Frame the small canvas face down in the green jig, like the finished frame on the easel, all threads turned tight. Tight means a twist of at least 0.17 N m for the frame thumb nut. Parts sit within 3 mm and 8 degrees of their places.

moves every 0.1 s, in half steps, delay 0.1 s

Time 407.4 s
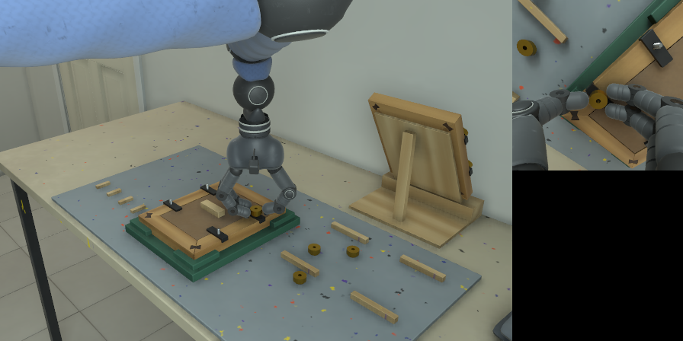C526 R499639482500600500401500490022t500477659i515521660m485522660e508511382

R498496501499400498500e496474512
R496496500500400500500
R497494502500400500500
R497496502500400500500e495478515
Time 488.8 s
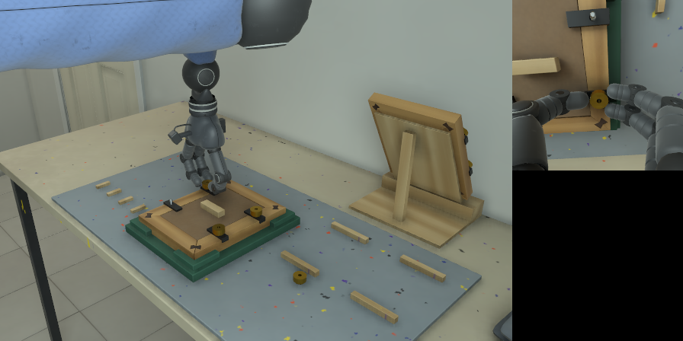C526 R471639511500600500428500569022t500476659i515522660m485521661e500519413

R498496501500400500500
R498496501500400500500e495472508
R498498501500400500500
R497496502502400499500
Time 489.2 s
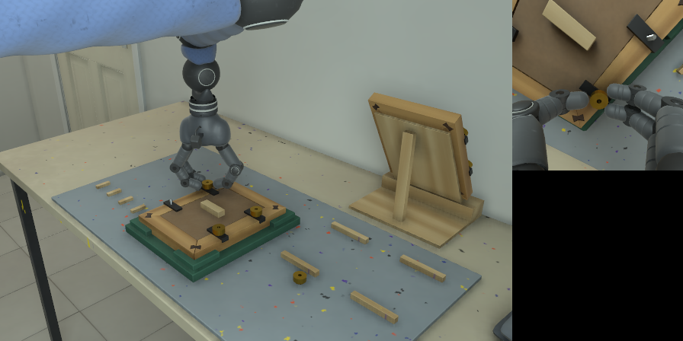C526 R471639511500600500400500503022t500476659i515522660m485521660e499513415

R497496502502400499500e493472511
R498496501499400498500
R497496502499400498500
R497498502500400500500
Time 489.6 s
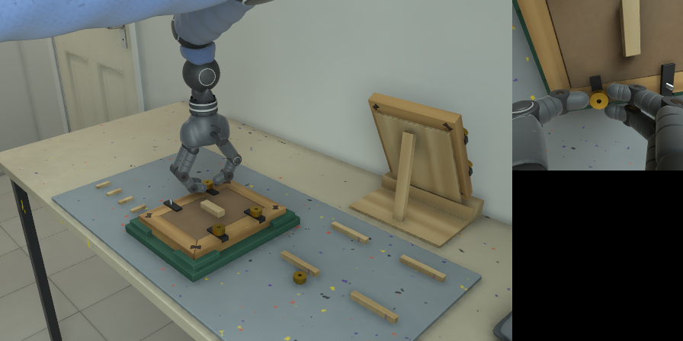C526 R471639512500600500424500435022t500476659i515522660m485521660e498506417

R497496502500400500500e489468513
R497498499499400498500
R496496500502400499500
R493498500500398500500
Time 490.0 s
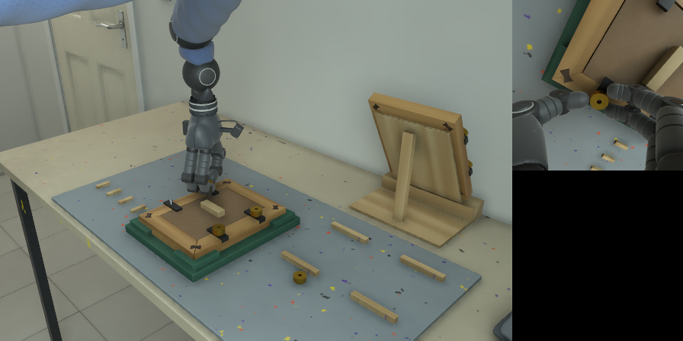C526 R471639512500600500488500401022t500476659i515522660m485521660e495499420

R496496500500396500500e484464519
R496496500499394498500
R496496500500394500500
R496498498500396500500
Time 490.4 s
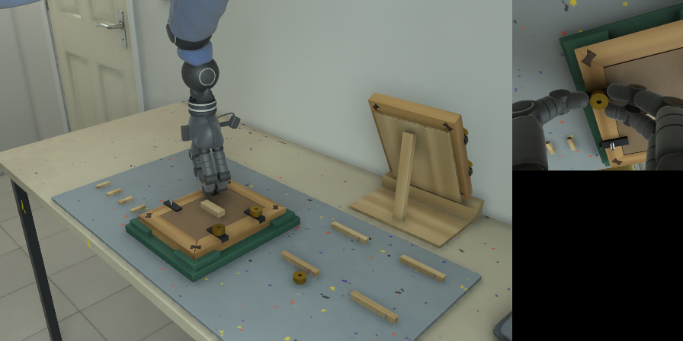C526 R470639512500600500560500420022t500476659i515522660m485521660e492491424

R497496499500396500500e481464519
R496496498500396500500
R497496499502402499500
R496498498500438500500
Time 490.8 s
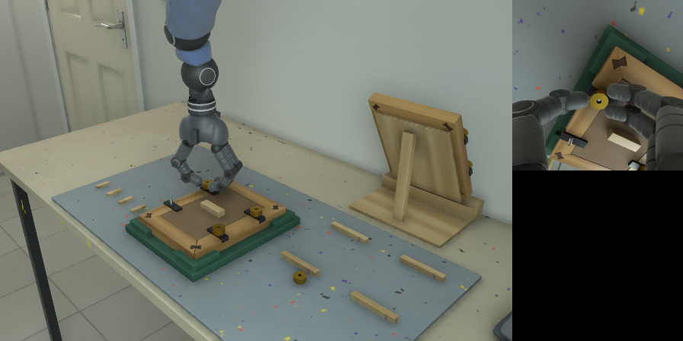C526 R470639512500600500599500484022t500476659i515522660m485521660e487483427

R497496499500476500500
hold
hold
R497498499499506498500t500505500i500496500m500496500
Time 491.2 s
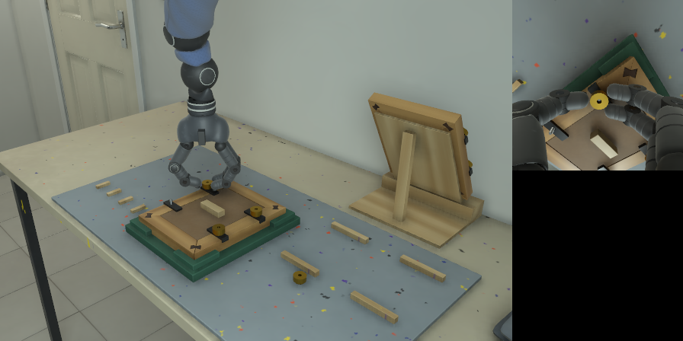C526 R470639512500600500600500503022t500476659i515522660m485521660e487482428

R497498499499510498500i500495500m500495500e508522498
R497498499499512498500t500505500i500495500e515532491
R500498500500514500500t500498500i500495500m500501500
R500498500500524500500t500500499i500499499m500499499
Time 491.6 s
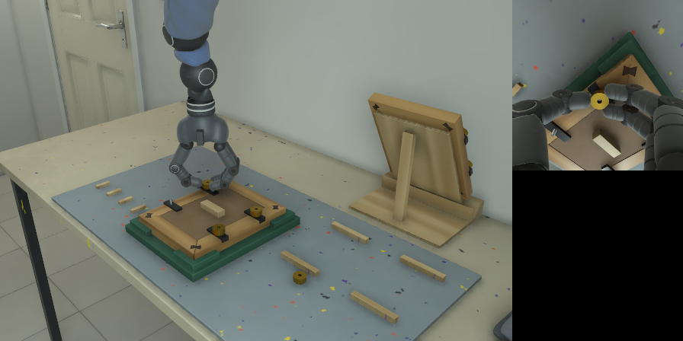C526 R470639512500600500600500497015t500480659i515518660m485518660e488485427

R498498501500536500500t500503498i500499499m500498499e504516500
R497498502500560500500t500505498m500497499
R498498501502584499500t500503498m500498499e514530489
R500498500502598499500i500499499
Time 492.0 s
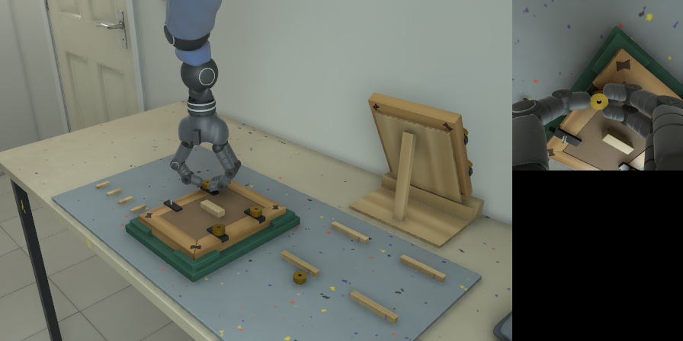C526 R470639512500600500595500470015t500480659i515516660m485518660e490488425

R500498500500602500500t500503498m500497499
R498498501500604500500i500498499
R498496501500604500500t500504498m500497499e515540486
R499496498500604500500t500505498i500498499m500496498
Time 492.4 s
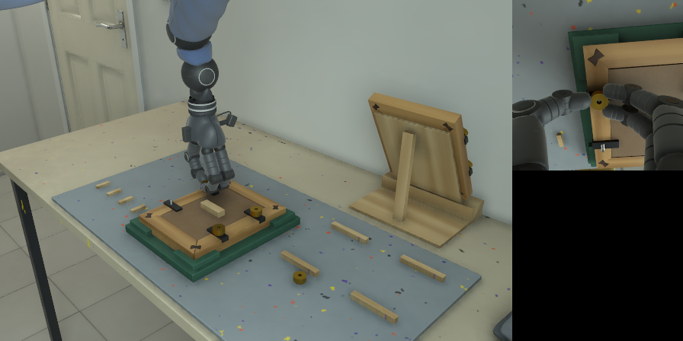C526 R470639512500600500542500409014t500480658i515516659m485518660e494497421

R497498499502602499500
R497498499502600499500i500497499e512538488
R499498498500600500500m500496499
R499496498500600500500
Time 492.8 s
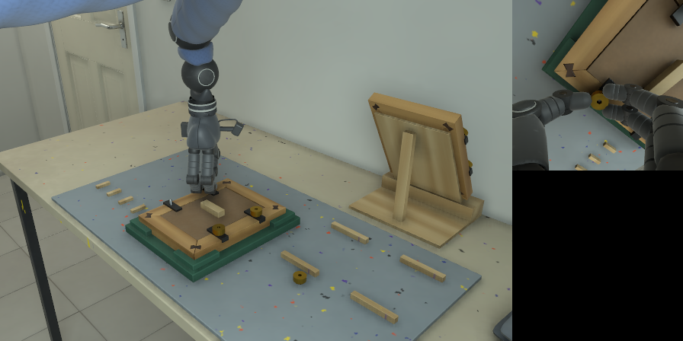C526 R471639512500600500478500403014t500481658i515516659m485517659e497503418

R497498499500600500500e511536487
R497498499502600499500
R499496498502600499500
R499498498500602500500e506534491
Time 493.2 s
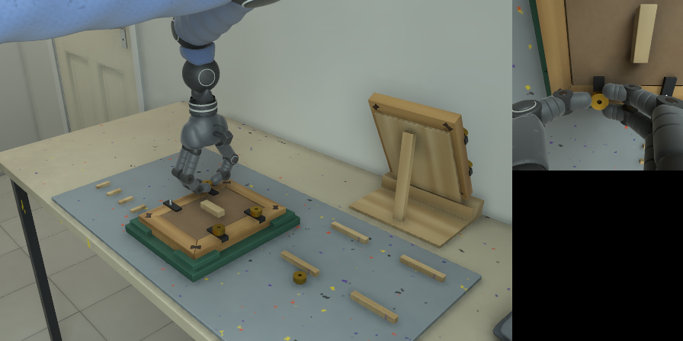C526 R471639512501600500418501443013t500481658i515516660m485517660e499510416

R497498499500602500500
R496498500500600500500
R497498499500600500500e505532492
R497498499500600500500
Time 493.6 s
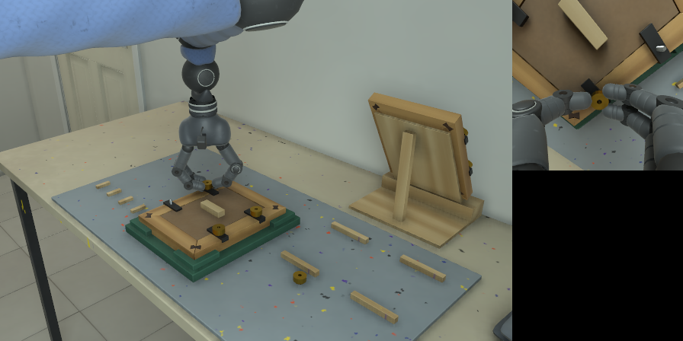C526 R471639511500600500401500513013t500481658i515516660m485517660e500517413

R496496500500600500500e502528496
R497498499500600500500
R496498500502600499500i500498499m500495498
R497498499502600499500e502526496
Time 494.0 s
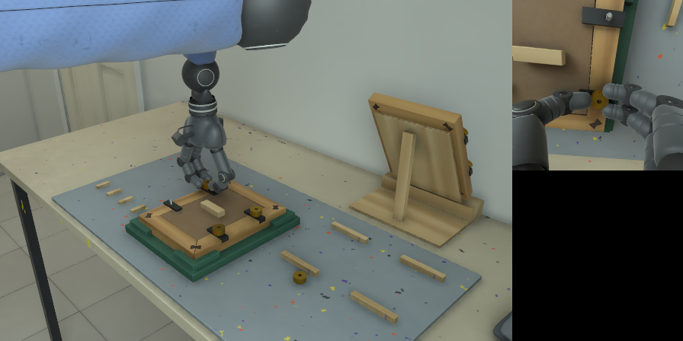C526 R471639511500600500435500576013t500481658i515516660m485517660e501522412

R496498500500600500500
R496496500500600500500
R497498499500600500500e500528496
R497498502500600500500
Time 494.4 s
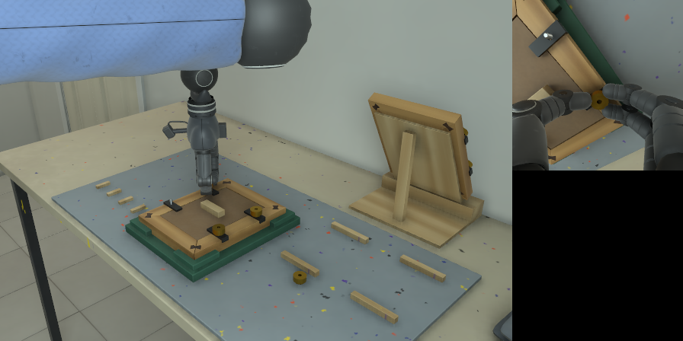C526 R470639511501600500503500600013t500481658i515516660m485517660e501528411

R497498502500598500500e499522498
R497498502500568500500
R499496498500528500500
hold
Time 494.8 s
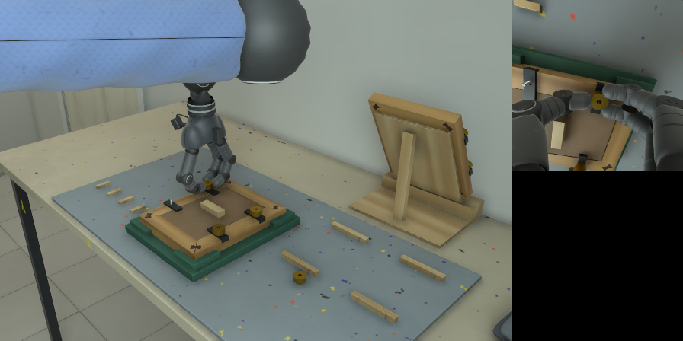C526 R470639511500600500564500577013t500480658i515516659m485517660e501532411

R497498499500500500500
hold
hold
R498496501500494500500t500503499e499492503
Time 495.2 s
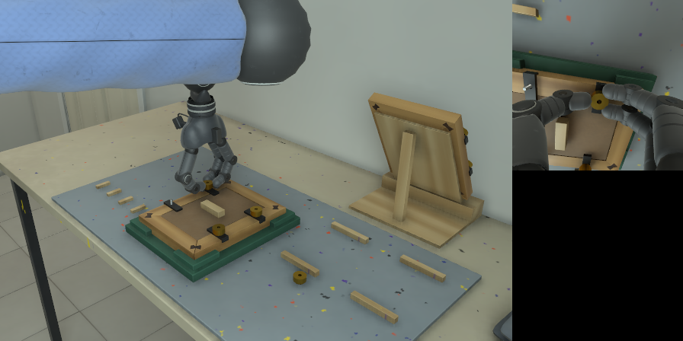C526 R470639511500600500565500576013t500481658i515516659m485517660e501532411

R498496501500486500500t500501500i500499500m500498499e500476507
R497498499500472500500t500499500i500501500m500501500
R499496498500456500500t500499499i500502500m500502500
R499496498500434500500t500497500i500503500m500503500
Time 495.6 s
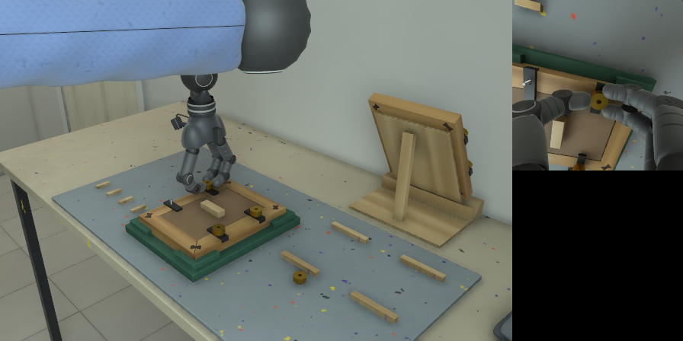C526 R470639511500600500553500585016t500479659i515517660m485518660e501528411

R497498499500416500500m500503500
R498496501500404500500t500499500i500501500e499478506
R500496500499400498500
R498494501499400498500i500502500
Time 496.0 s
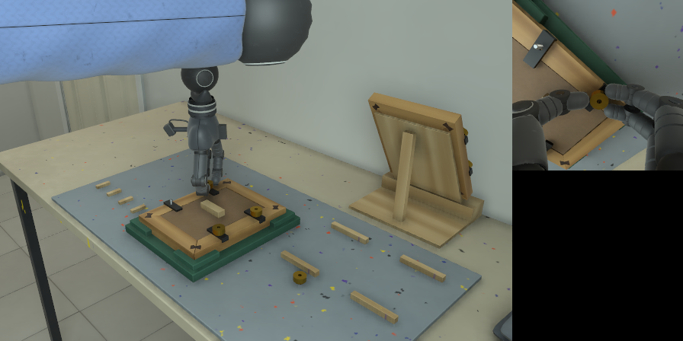C526 R471639511500600500493500600020t500477658i515519660m485521660e501523412

R497500499500400500500e499478503
R500496500500400500500
R500496500500400500500
R498496501499400498500e497474507
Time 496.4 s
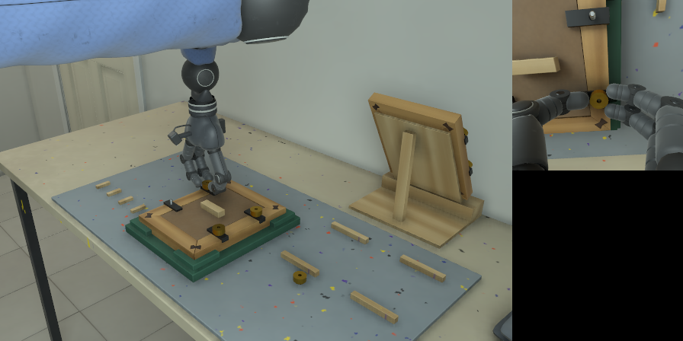C526 R471639511500600500428500569021t500477658i515521660m485521660e500518413

R499496503499400498500m500501500
R498496501497400499500
R497496502498402501500e492472514
R497498502500400500500
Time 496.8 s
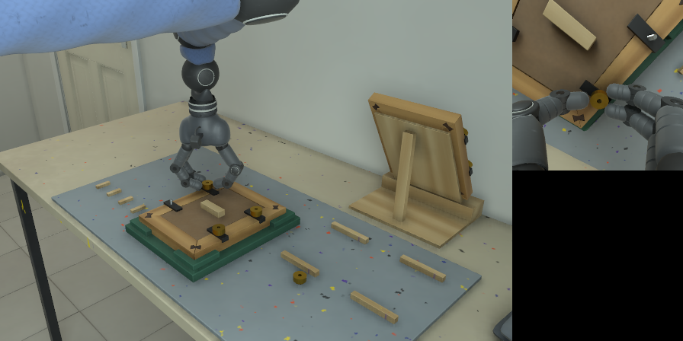C526 R471639512500600500400500503022t500477658i515521660m485522660e499512415

R498498501500400500500
R497498499500400500500e491470512
R497496502500400500500
R497494502500400500500
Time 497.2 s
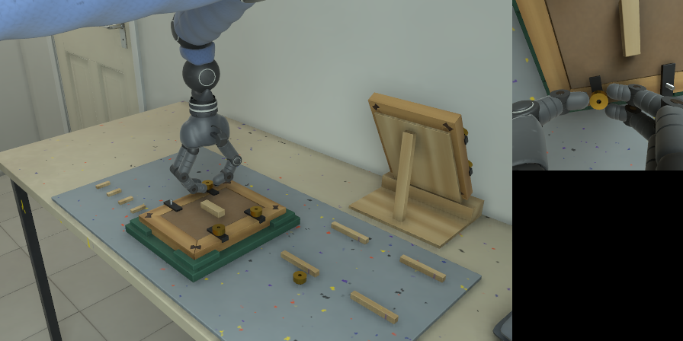C526 R471639512500600500424500435022t500477658i515521660m485522660e497504418

R496498500500400500500
R497496502500398500500e488468515
R496498500499396498500
R496496500499394498500
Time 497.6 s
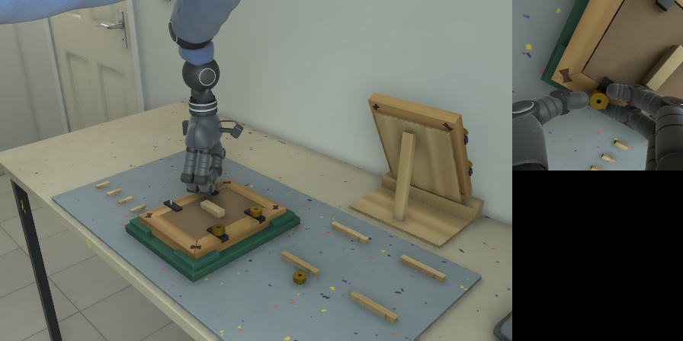C526 R471639512500600500488500401022t500477658i515521660m485522660e494497421

R494496499500394500500e484468519
R497496499500396500500
R496496500500396500500
R496498500500396500500e481466519
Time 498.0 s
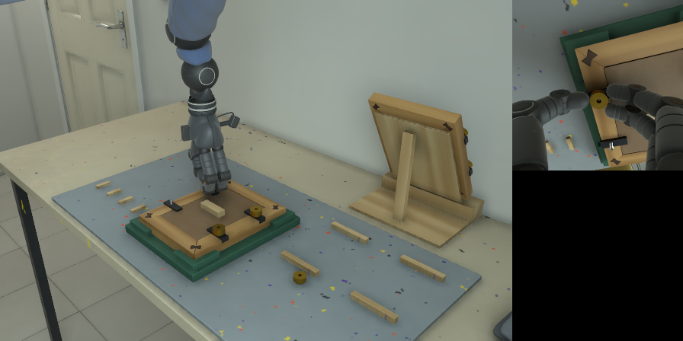C526 R470639512501600500561499421022t500477658i515521660m485522660e491489424

R496496498500396500500
R496496498500396500500
R496496498500404500500
R497496499500442500500
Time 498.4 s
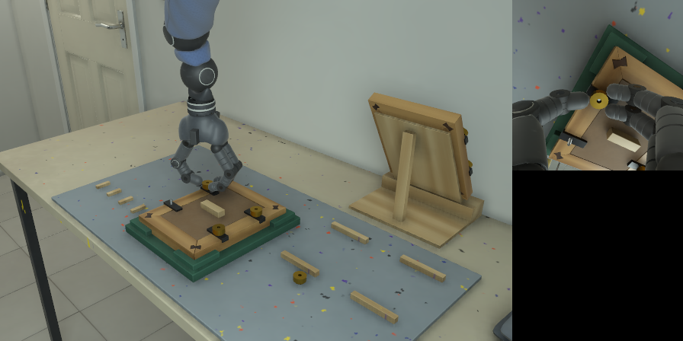C526 R470639512500600500599500485022t500477658i515521660m485522660e486481428

R497498499500480500500
hold
hold
R498496501499504498500t500505500i500495500m500495500
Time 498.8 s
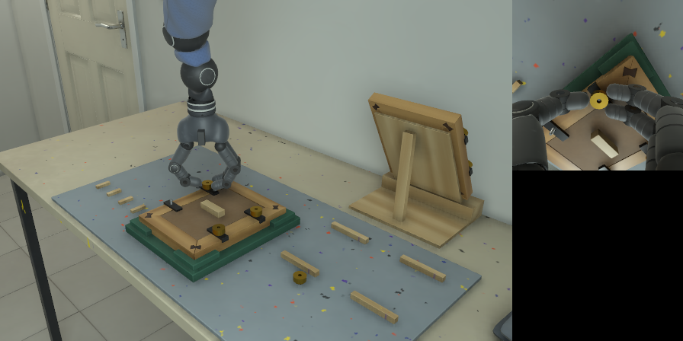C526 R470639512500600500600500502022t500477658i515521660m485522660e486481429

R498496501499508498500e508518498
R496498500500512500500t500499500i500495500m500495500
R497498499500516500500t500498500i500495500m500500499
R498498501500524500500t500500499i500500499m500499500
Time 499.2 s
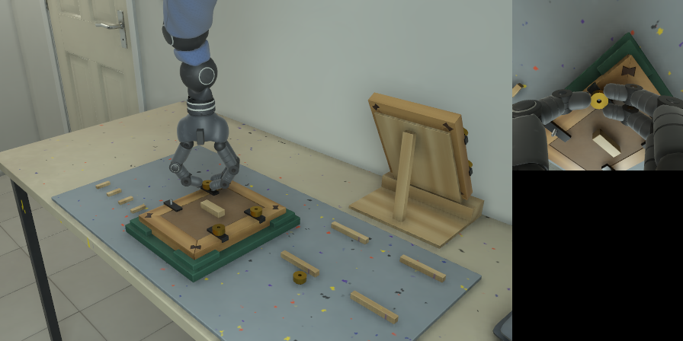C526 R470639512500600500600500497016t500479659i515517660m485518660e487482428

R498498501500536500500t500503499i500499499m500498499
R497498499500560500500t500505498i500499499m500497499
R497498499502584499500t500504499
R498498501502598499500i500498499m500496498
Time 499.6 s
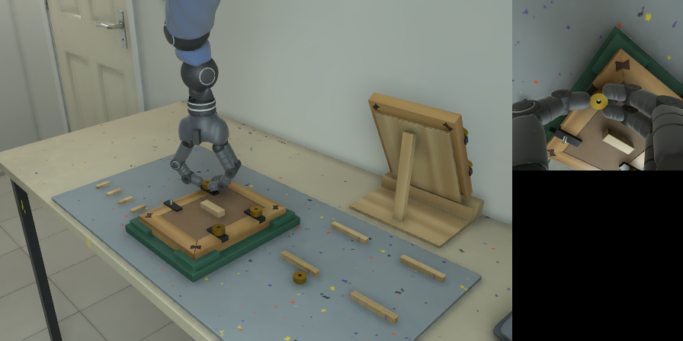C526 R470639512500600500595500469015t500479658i515516659m485518660e489486426

R498498501500602500500t500504498i500497499m500495498e518540487
R498498501500604500500i500496498
R498498501500604500500i500497499
R498498501502604499500
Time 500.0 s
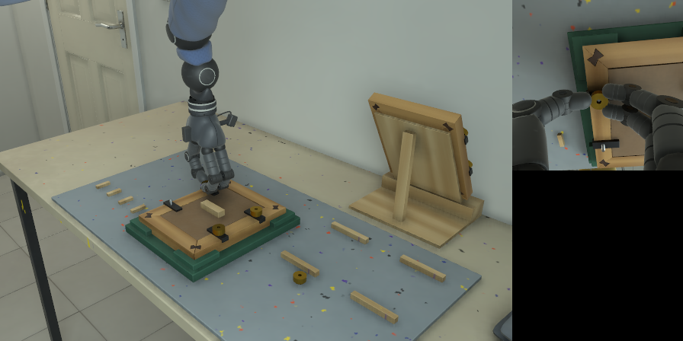C526 R471639512500600500541500409014t500480658i515515659m485518660e494496421

R499498498502604499500e513540487
R499498498500604500500
R499498498500602500500
R497498499500600500500e510536489
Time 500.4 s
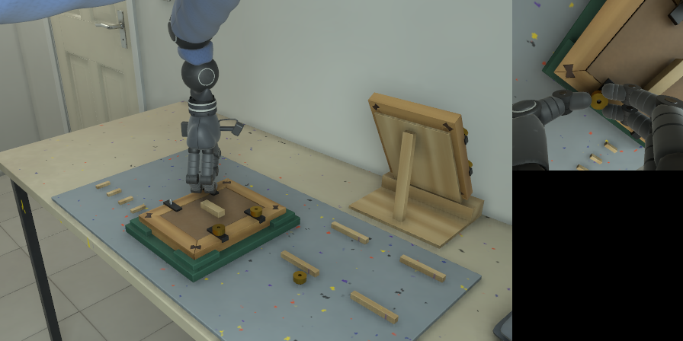C526 R471639512500600500466500406013t500480658i515515660m485517660e497504418

R497498499500600500500
R497498499500600500500
R497498499502600499500e509534488
R499498498502600499500
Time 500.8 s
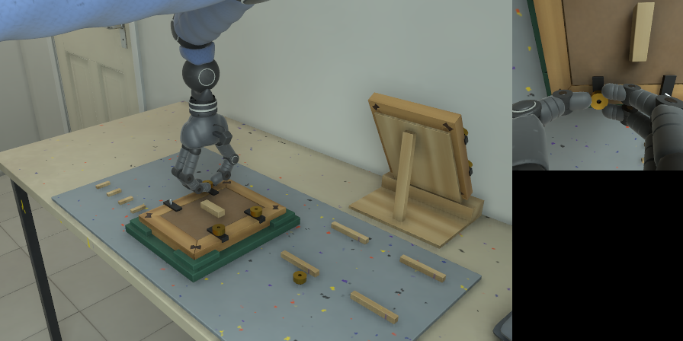C526 R471639512500600500412500453013t500480658i515515660m485517660e499511415

R499498498500600500500
R497498499500600500500e504534495
R497498499500600500500
R497498499500600500500
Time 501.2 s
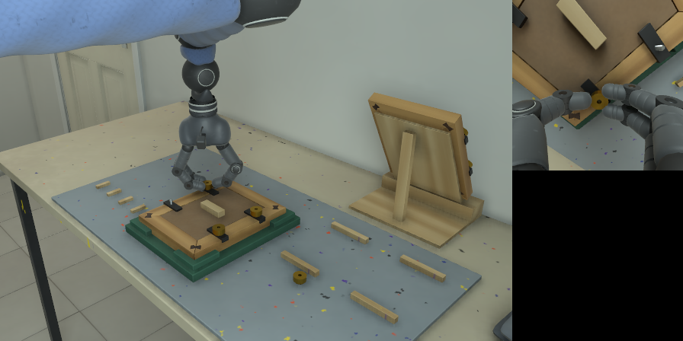C526 R471639511501600500403501524013t500480658i515515660m485518660e500517413

R497498499500600500500e504528495
R497498499500600500500
R497498499500600500500
R497498499502600499500
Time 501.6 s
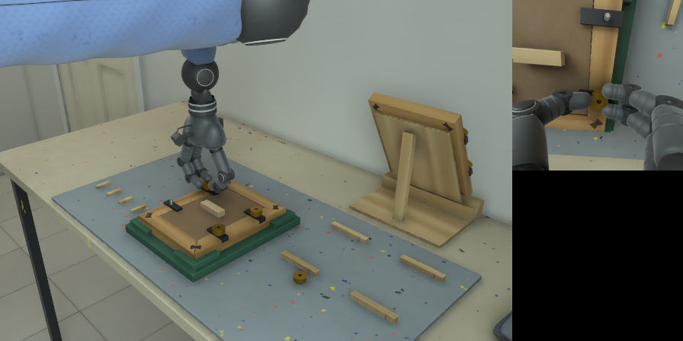C526 R470639511500600500444500583013t500480658i515515659m485517660e501523412

R497498499502600499500e502528496
R498498501500602500500
R497498502500600500500e500524496
R497498502500600500500
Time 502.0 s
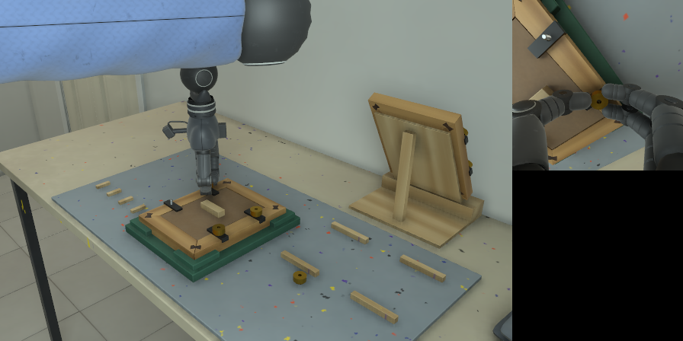C526 R470639511501600500514500599013t500480658i515515659m485517660e501528411

R498498501500596500500
R497498499500564500500
hold
R497498499500504500500
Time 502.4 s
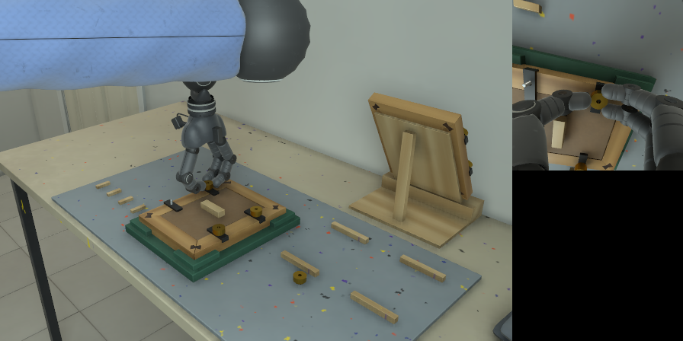C526 R470639511501600500565500576013t500480658i515515659m485517660e501532411

hold
Rt500503499e500496500
R497498499500494500500t500501500i500499500m500499500e500488500
R497498499500486500500t500499500i500501500m500501500e501478502
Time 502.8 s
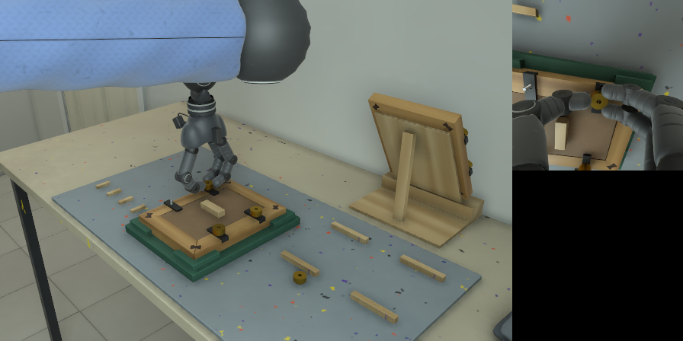C526 R470639511500600500565500576013t500480658i515515659m485517660e501531411

R499498498500472500500t500498500i500502500m500502500e500474507
R499498498500458500500t500497500i500503500m500503500
R500494500500436500500m500503500
R498500497500416500500i500502500
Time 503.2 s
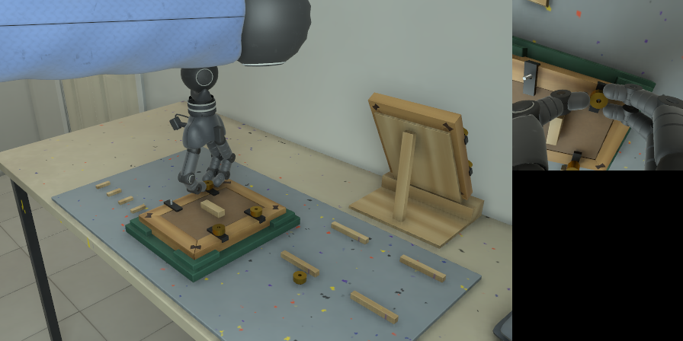C526 R470639511500600500545500590019t500477659i515518660m485520660e501526412

R497494499500406500500
R498494501499402498500i500500499
R498496501499402498500e498476508
R498498501500402500500t500501500i500502500
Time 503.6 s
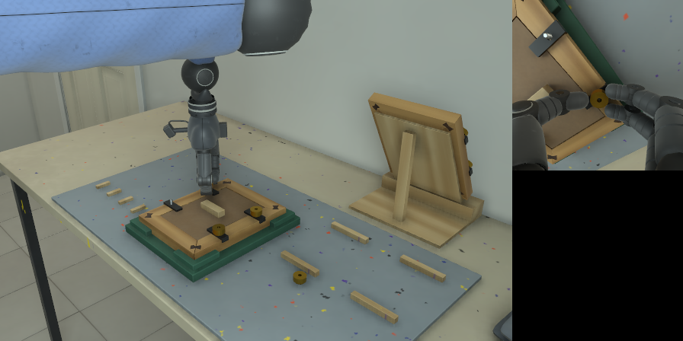C526 R471639511501600500486500599021t500476658i515519660m485521660e501523412

R500496500500402500500e495476508
R499496498500402500500
R498496501500402500500e495472508
R498498501499402498500
